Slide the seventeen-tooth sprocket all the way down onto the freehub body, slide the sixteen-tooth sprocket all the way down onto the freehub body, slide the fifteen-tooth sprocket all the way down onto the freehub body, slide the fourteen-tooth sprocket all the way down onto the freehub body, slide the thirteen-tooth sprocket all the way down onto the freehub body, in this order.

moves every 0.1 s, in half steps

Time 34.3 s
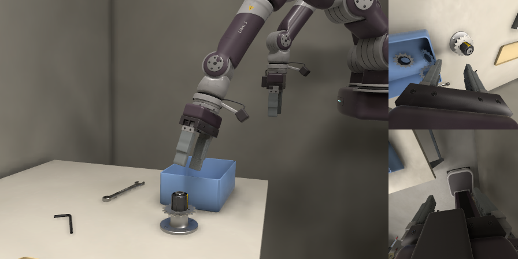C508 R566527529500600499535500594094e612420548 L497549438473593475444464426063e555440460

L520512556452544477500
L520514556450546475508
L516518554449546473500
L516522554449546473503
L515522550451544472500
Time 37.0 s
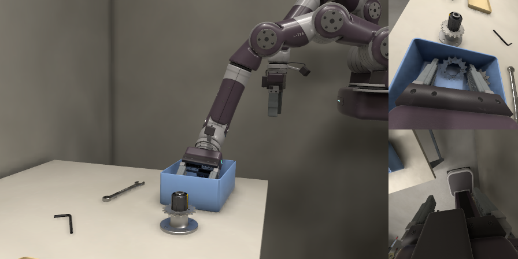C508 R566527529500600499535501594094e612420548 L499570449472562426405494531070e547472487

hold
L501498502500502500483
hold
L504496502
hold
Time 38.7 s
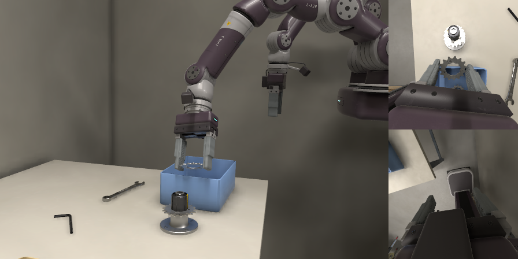C508 R566527529500600499535501594094e612420548 L500551442497592460413517546062e549447472

L483496423556518483500
L479506420553520494500
L481514422547522503500
L482522431539520508500
L488524453524514508500
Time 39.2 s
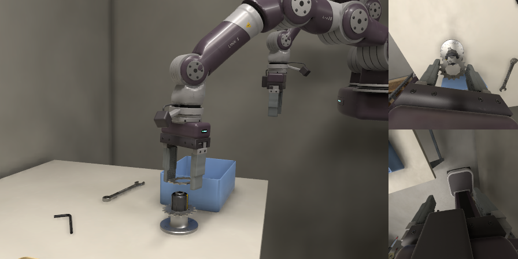C508 R566527529500600499535501594094e612420548 L494554424497600499423499563062e550458447

L495526474512508507500
L499518491
L502508499
L503502501
hold
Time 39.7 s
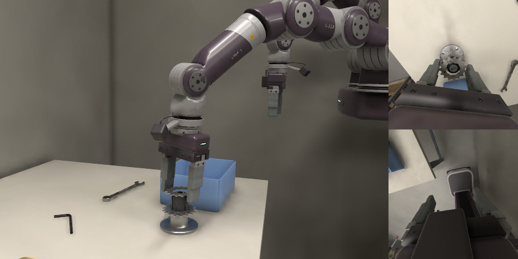C508 R566527529500600499535501594094e612420548 L493559421494600504425493566062e550464443

hold
hold
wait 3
L502500503501502502500
L500502504501506502500
L502504503
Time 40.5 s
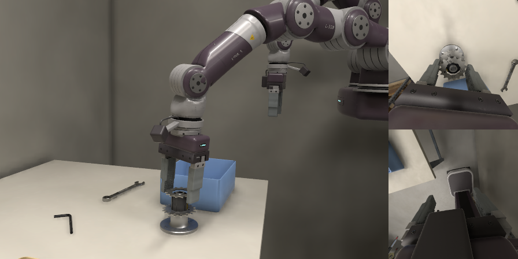C508 R566527529500600499535501594094e612420548 L493560421494600505426492567062e550465443

L501504502
L501502502
L504502502
L504502502500498500500
L504504502502496499500
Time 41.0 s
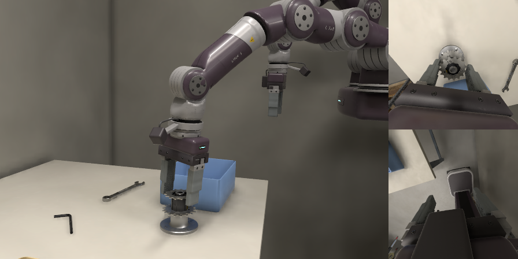C508 R566527529500600499535501594094e612420548 L493561421494600505426492567062e550466443

L504504502502494499500
L504502502500496500500
hold
L502498503500502500500
hold
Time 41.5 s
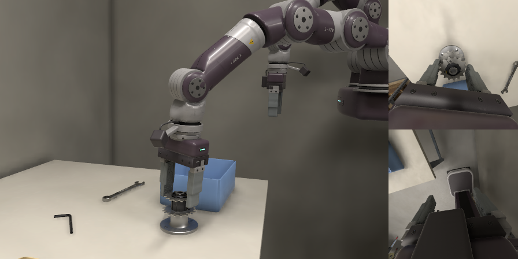C508 R566527529500600499535501594094e612420548 L493562421494600505425492566062e550467443

hold
hold
L504500502
L504504502
L504508502
L504508502
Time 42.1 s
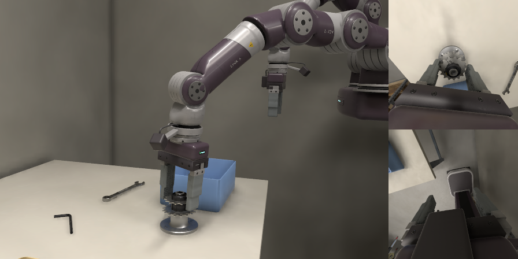C508 R566527529500600499535501594094e612420548 L493563421494600505425492566062e550468443

L502508503
L502508503
hold
L502502503
hold
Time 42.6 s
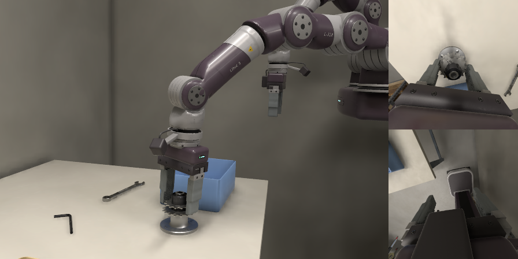C508 R566527529500600499535501594094e612420548 L493565421494600505425492566062e549470443

hold
hold
L504496502501500502506
hold
L504494502500500500510
L504486502500500500505
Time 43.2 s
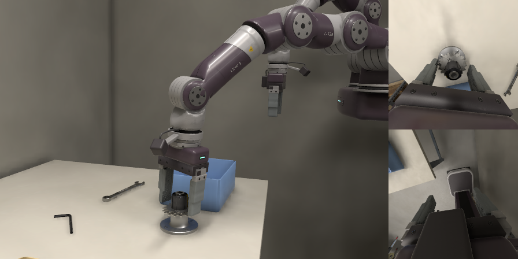C508 R566527529500600499535501594094e612420548 L493565421494600505425492566072e550470443

L503480501500500500500
L506480501
L504484502
hold
L504498502500500500474
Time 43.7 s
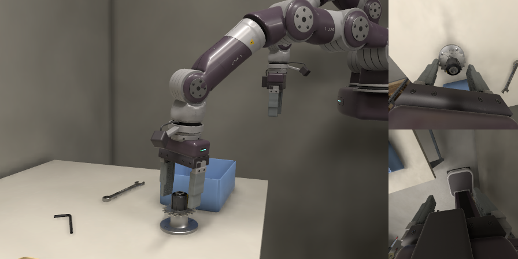C508 R566527529500600499535501594094e612420548 L493562421494600505425492566067e550467443

L504502502
L503506501
L503512501
L503516501
L503512501
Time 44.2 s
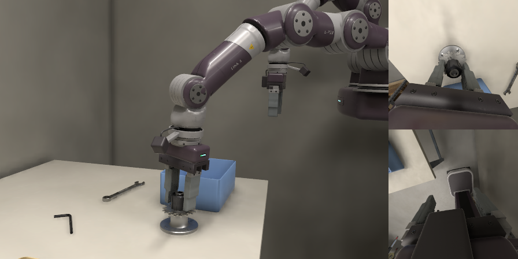C508 R566527529500600499535501594094e612420548 L493565421494600505425492566041e550469443

L503506501
L504502502
hold
hold
L504480502500498500500
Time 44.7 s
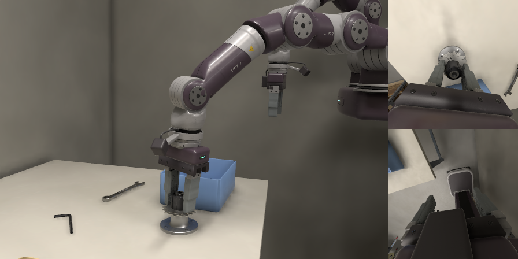C508 R566527529500600499535501594094e612420548 L493565421494600505425492566041e550470443

L505454504499494503500
L505430511496478505500
L509424521496462505500
L507436536499442503500
L502454547503428501500
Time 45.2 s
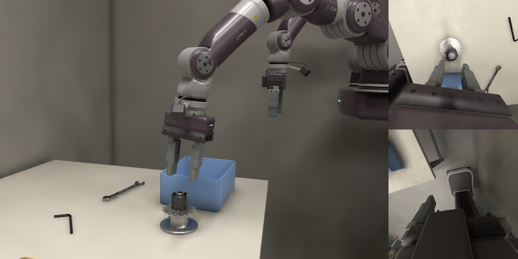C508 R566527529500600499535501594094e612420548 L494550427490600500407491537041e552452447

L496474553504422500500
L494484554504422500504
L494490556506422498500
L496494557508420497500
L495496555508420497500
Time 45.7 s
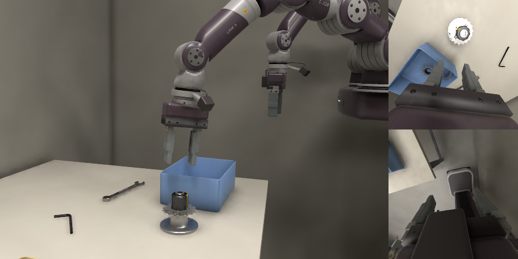C508 R566527529500600499535500594094e612420548 L492547441493600499407493464045e551447456

L494500556508420497503
L494504556506422498500
L494506556506422498500
L494510554508426497500
L495514548506434498500
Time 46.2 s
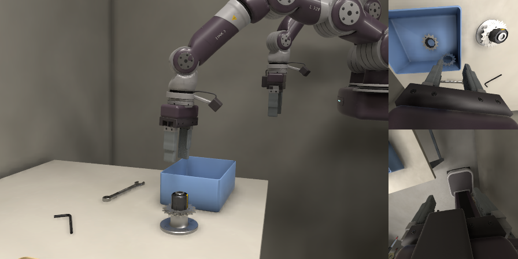C508 R566527529500600499535501594094e612420548 L490549455496600500453498412048e548449464

L498520534503454498500
L499520520502474499500
L501516509503488501500
L502508503
hold
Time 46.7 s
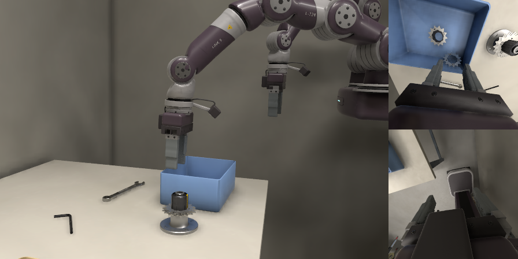C508 R566527529500600499535501594094e612420548 L489554459497600501469500405048e546454466

hold
hold
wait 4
L501508502500500500497
L499518503500500500495
L498530504
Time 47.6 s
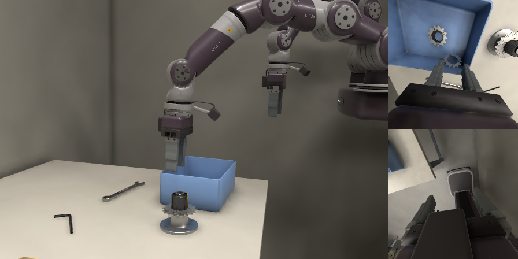C508 R566527529500600499535501594094e612420548 L489556459497600501469500405043e546456466

L498536504
L498536504
L499530503
L503516501
L503504501
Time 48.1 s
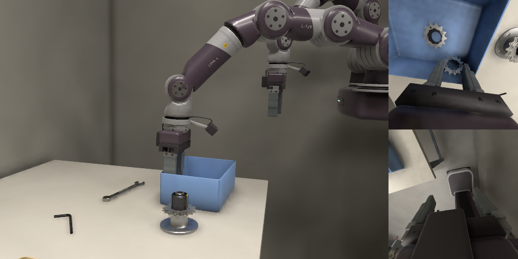C508 R566527529500600499535501594094e612420548 L488564460497600501469500405043e544463466

hold
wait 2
L501496502
L498496501
hold
hold
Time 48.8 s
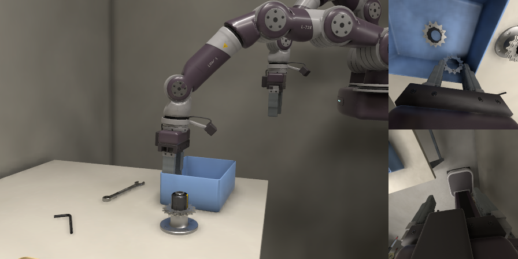C508 R566527529500600499535501594094e612420548 L488564460497600501469500405043e544464466

hold
L504498502500498500483
hold
hold
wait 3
L512476500500504500500
